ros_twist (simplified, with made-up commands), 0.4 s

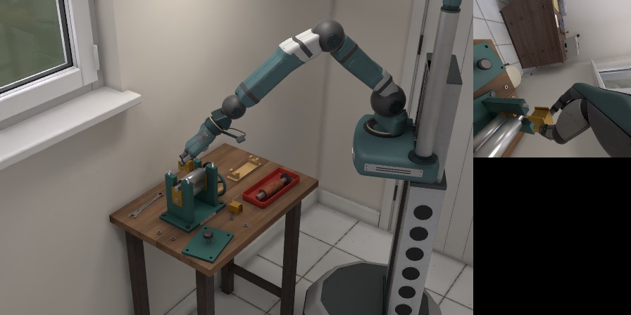R 672 306 245, 51 -24 -82, 42 91 -1, 12, tips 16 27 124, 15 64 125, 7 45 63. Base. Camera 168 1896 1266, 18 -84 -52, -98 -21 0

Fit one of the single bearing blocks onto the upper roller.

twist: {linear: {x: 0.046, y: 0.013, z: -0.056}, angular: {x: 0.00, y: 0.00, z: -0.01}}
gripper: {position: 0.000}
thumb: {thumb_x: 0.000, thumb_y: 0.000, thumb_z: 0.000}
index: {index_x: 0.000, index_y: 0.000, index_z: 0.000}
middle: {middle_x: 0.000, middle_y: 0.000, middle_z: 0.000}
cmd_vel: {linear: {x: 0.000, y: 0.000}, angular: {z: 0.000}}
